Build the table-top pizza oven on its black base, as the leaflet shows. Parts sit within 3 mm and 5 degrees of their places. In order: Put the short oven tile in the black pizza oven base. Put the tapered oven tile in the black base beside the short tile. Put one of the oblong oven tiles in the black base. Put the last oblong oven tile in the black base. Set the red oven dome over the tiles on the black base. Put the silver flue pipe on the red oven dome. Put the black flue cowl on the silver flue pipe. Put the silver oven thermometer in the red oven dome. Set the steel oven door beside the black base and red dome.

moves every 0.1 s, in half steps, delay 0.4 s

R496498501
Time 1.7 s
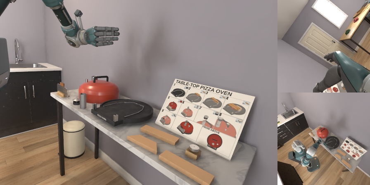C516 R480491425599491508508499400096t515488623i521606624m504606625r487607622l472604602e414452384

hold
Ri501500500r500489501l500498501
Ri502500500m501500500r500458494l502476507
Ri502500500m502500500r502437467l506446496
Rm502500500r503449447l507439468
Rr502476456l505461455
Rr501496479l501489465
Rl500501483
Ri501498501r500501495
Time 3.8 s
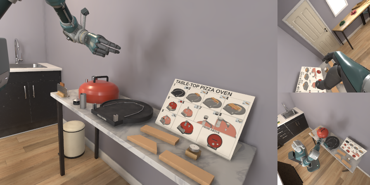C516 R479510431591534524518518403064t515508625i523587626m506588625r490540566l479539559e428458371

R476550524523486548500
R476548524524488549500
R475540525525488548500
R472532525528490545500
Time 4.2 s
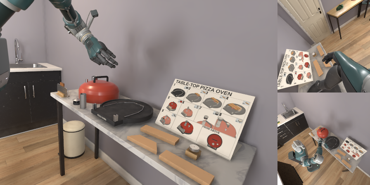C516 R475523436570559540518540410068t515505624i523588626m506588625r490540566l479539559e436465363

R469526525530494547500
R469522525530494547500e527548467
R469522525531494545500e524550467
R469522525531496545500
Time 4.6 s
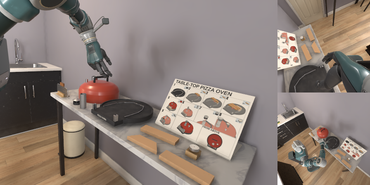C516 R470532441546570555509558419068t515505624i523588626m506588625r490540566l479539560e442473357

R472518525531498545500
R476510524533500544500
R480504523534504542500
R484498521534508542500
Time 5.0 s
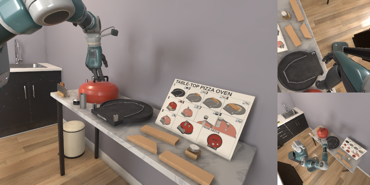C516 R463538447519566573488575435068t515505624i523588626m506588625r490540566l479539560e448483350

R486494523534508542500
R487494524535508541500
R490494521535512541500
R496494518534514542500
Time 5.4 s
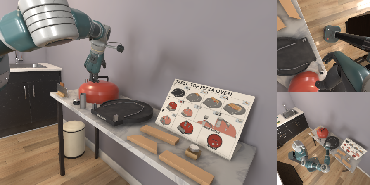C516 R457540454499547588458580457068t515505624i523588626m506588625r490540566l479539560e454500343

R504492516533516541500e500560475
R514492511531520540500
R521490510531524540500
R521490510530526538500
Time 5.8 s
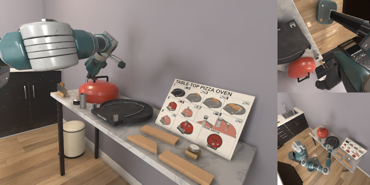C516 R456538459496521598431570482068t515505624i523588626m506588625r490540567l479539560e455514338

R523490508530526538500
R524490507530528538500
R533496501525530537500
R540504497521534535500
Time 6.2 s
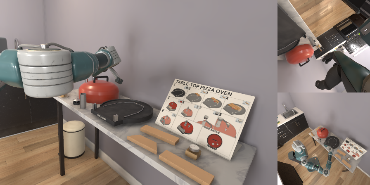C516 R460535461509499600412547509068t515505624i523588626m506588625r490540567l479539560e454526333

R545508494520536537500
R547510493518536538500
R548510491517536537500
R548512489516538535500
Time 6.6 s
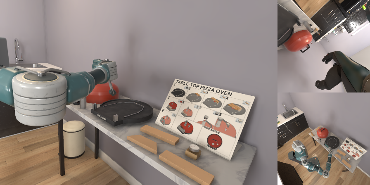C516 R468533462533485593408517535068t515505624i523588626m506588625r490540567l479539560e452539330

R548520486513540535500
R548528480508540537500
R549536476506540537500
R548540472503540537500
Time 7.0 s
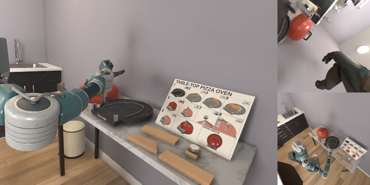C516 R480536459561487578421486559068t515505624i523588626m506588625r490540567l479539560e447553329

R548542472500542537500e476556518
R548542472500542537500e480550525
R544548467497540537500e484538524
R540552463494540537500e490524518
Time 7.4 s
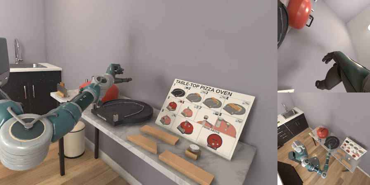C516 R493543453583504556449463578068t515505624i523588626m506588625r490540567l479539560e442566331

R533556462492538540500
R530558459490538541500
R525562458489536540500
R523564458486536540500
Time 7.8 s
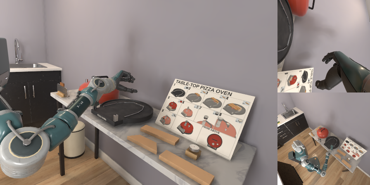C516 R504555445591530529486455588068t515505624i523588626m506588625r490540567l479539560e438574335

R518564456484534541500
R513564453483532542500
R507562453483530540500
R500556458483526537500
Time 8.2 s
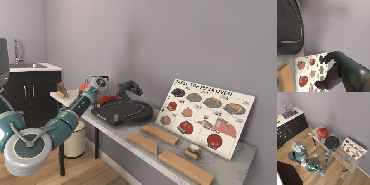C516 R510569435582557501524464590068t515505624i523588626m506588625r490540567l479539560e439575339

R500552463486520531500
R503548469490516524500
R506544477493510516500
R507538487
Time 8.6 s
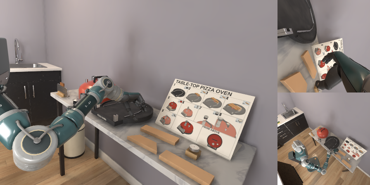C516 R512584424559578476552486584068t515505624i523588626m506588625r490540567l479539560e441574343

R506526494
R501510499
hold
hold
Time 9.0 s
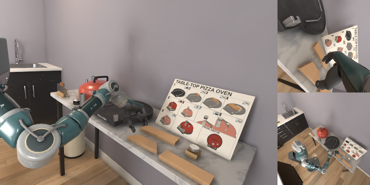C516 R513594417543584466561500579068t515505624i523588626m506588625r490540567l479539560e441574344

hold
hold
R496496501
R494496503
hold
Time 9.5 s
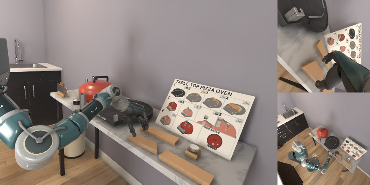C516 R514597416543584466561501579068t515505624i523588626m506588625r490540567l479539560e440575343

hold
R500502500
R508514494
R518528490
R520534489
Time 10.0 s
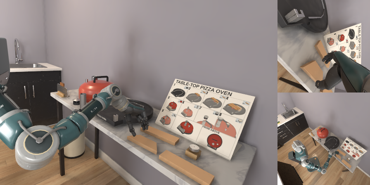C516 R513597417543584466561501579068t515505624i523588626m506588625r490540567l479539560e440575343

R516534487
R511530489
R510524490
R506512494
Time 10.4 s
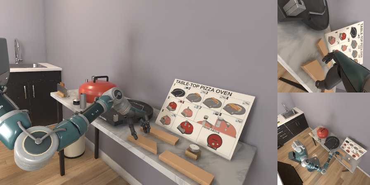C516 R517602415543584466561501579068t515505624i523588626m506588625r490540567l479539560e440576343

R501504499
hold
Rt500503500i501498500m500497500
Rt500509500i501493500m500492500
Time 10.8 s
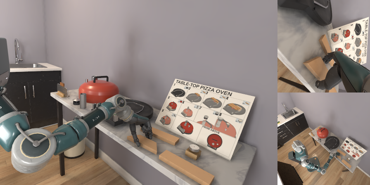C516 R519607413543584466561501579068t515505624i523588626m506588625r490540567l479539560e438577342

Rt500503500i501497500m500496500
Rt500512500i500493500m500495499r500500498l500500499
Rt502527496i499485499m500489498r500500497l501500497
Rt503542489i499477497m500481495r500500497
Rt504541486i499479496m500479494r500500497l501500497
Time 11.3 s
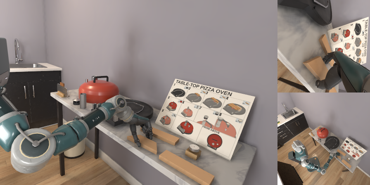C516 R519607413543584466561500579060t515510624i523586625m506583625r490540567l479539560e438577342

Rt503542485i499475495m499475493r500500497l501500497
R496498501t503539487i499477496m499476493r500500497
R496480501t502534490i499479497m500479495r500500497l500500498
R492460503t501528492i499483497m500483496r500500497l500500498
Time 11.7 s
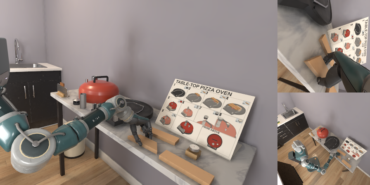C516 R519607413543584466561500579050t516517624i523582625m506581625r490540564l479539558e438577342

R483440511t500522495i499488499m500488498l500500498
R475436520t500516497i499492499m499491498r500501498l500501498
R475448520t500513498i499494500m500493499
R479462516t500511499i499494500m500493499r500501499l500501499
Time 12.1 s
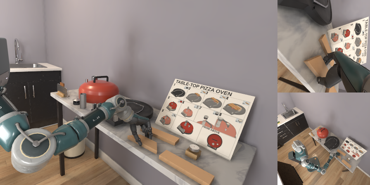C516 R519605413543584466561501579049t516516625i524580625m506580625r490540560l479539554e439576342

R489480508t500513498m500492498r499501499l500501499
Rt501521496i499490498m500488497
Rt501527494i499488498m499486497r499501499l500501499
Rt501529494i499487498m499486497r500502499
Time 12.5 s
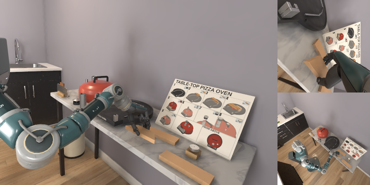C516 R515595416543584466561501579050t516515624i524581625m506580625r491540558l479540552e441574343

R496496499
R503494480500504500500
R511494458500510500500t501526494
R520492435499514499500t501525495i499488499m500487497
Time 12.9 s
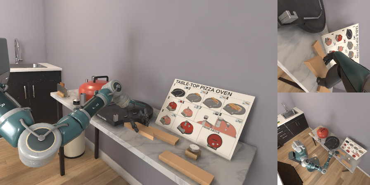C516 R514593416543584466561501579050t516515624i524580625m506580625r490541557l478541551e442574344

R524492419499516499500t501524495i499489499
R527490411501518499500t500523495m500488497
R528488407501520499500e490480451
R530488405500520497500t500522496i499490499e491478452
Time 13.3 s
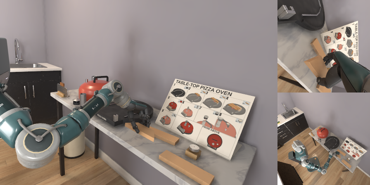C516 R516592410541584464565501576050t516515625i524580625m506580625r490543556l478542551e441573340

R530488405499520499500
R528490407499520499500
R528488407500520497500
R528490407500520497500
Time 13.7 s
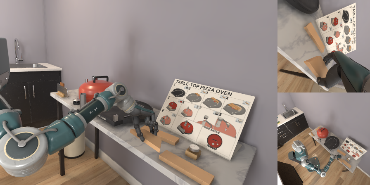C516 R523590390537583459575500566050t515515624i524580626m506580625r490543556l478542551e439569329

R527490408500520500500
R525488418500518500500
R523488429500516497500
R516490448500512497500
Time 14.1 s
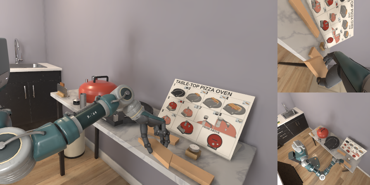C516 R530589369531583454584499554050t515515625i524580626m506580625r490543556l478542551e436565321

R507494465499508499500
R503496483
hold
hold
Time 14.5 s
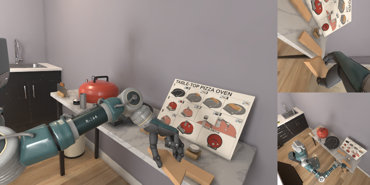C516 R535587351525583450590498543050t515515625i524580626m506580625r490543556l478542551e435563317

hold
hold
hold
B501505503
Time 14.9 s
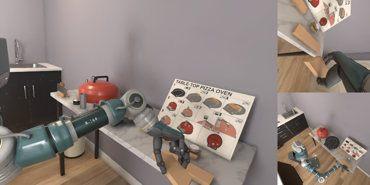C516 R536587348524583449591498541050t515515625i524580626m506580625r490543556l478542551e435562317

B503514509
B505525516
B507536522
B509545527
B510552531
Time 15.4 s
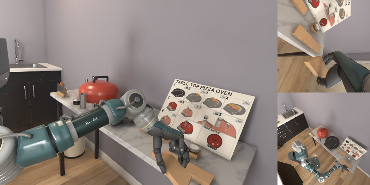C516 R536587351525583450591498542050t515515625i524580626m506580625r490543556l478542551e435562320

B511557535
B511561537
R496496499 B511565539
B511567541
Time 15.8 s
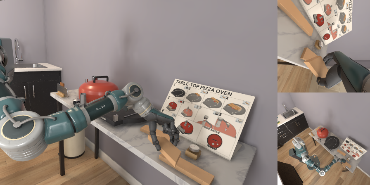C516 R535587380528583451588498548050t515515625i524580626m506580625r490543556l478542551e437562338

B511567541
B511564540
B511561537
B511556535
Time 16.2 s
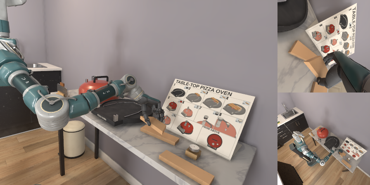C516 R527587435534583455581498559050t515515625i524580626m506580625r490543556l478542551e435562384

B510550531
B508542526
B506534520
B505524515
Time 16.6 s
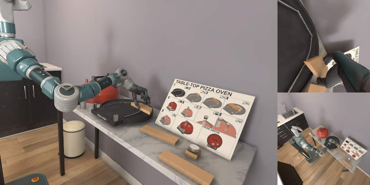C516 R515587483539583460574498567050t515515625i524580626m506580625r490543556l478542551e429562421

B503514509
hold
hold
hold
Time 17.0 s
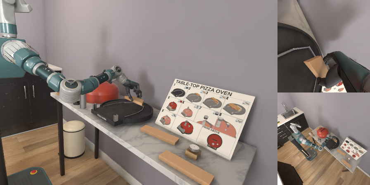C516 R505587509542583462569498572050t515515625i524580626m506580625r490543556l478542551e423562442

hold
hold
hold
hold
